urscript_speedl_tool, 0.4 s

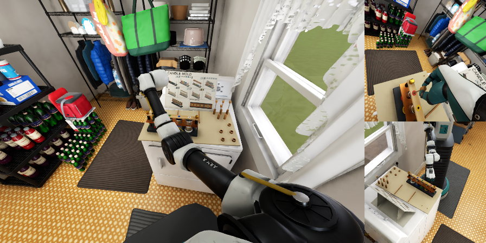R -180 426 595, -2 100 -1, -59 -1 81, 1, tips 15 35 125, 16 59 125, 7 45 63, -10 43 56, -22 42 51. Base. Head -26 43. Camera 1558, 0 69 73, 100 0 0

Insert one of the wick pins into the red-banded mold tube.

speedl(in_tool([-0.004, 0.002, 0.105, -0.01, -0.01, 0.00]), a=5)
rq_move(255)
set_thumb([0.000, 0.000, 0.000])
set_index([0.000, 0.000, 0.000])
set_middle([0.000, 0.000, 0.000])
set_ring([0.000, 0.000, 0.000])
set_little([0.000, 0.000, 0.000])
set_base([0.000, 0.000, 0.000])
set_head([0.00, 0.00])
